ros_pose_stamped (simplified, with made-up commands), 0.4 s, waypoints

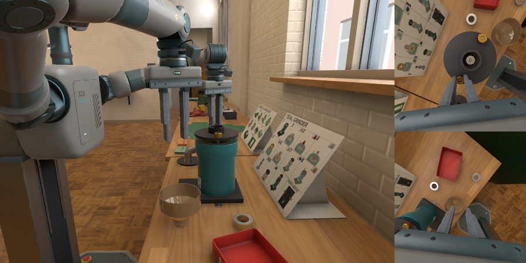R 449 -246 297, 0 0 -100, -88 -47 0, 34. L 571 74 254, 0 0 -100, -82 -58 0, 23. Base. Camera 508 -823 449, -1 97 -24, 100 0 -2
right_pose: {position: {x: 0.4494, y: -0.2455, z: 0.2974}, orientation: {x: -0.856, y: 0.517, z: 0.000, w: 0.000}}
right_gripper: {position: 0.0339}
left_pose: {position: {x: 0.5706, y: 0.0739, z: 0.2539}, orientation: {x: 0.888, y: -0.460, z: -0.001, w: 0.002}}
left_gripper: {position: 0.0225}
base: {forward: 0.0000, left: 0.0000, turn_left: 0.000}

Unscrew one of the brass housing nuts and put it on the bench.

right_pose: {position: {x: 0.4493, y: -0.2454, z: 0.2976}, orientation: {x: -0.856, y: 0.517, z: 0.000, w: 0.001}}
left_pose: {position: {x: 0.5713, y: 0.0740, z: 0.2551}, orientation: {x: 0.999, y: 0.053, z: 0.000, w: 0.002}}
left_gripper: {position: 0.0144}
base: {forward: 0.0000, left: -0.0001, turn_left: 0.000}
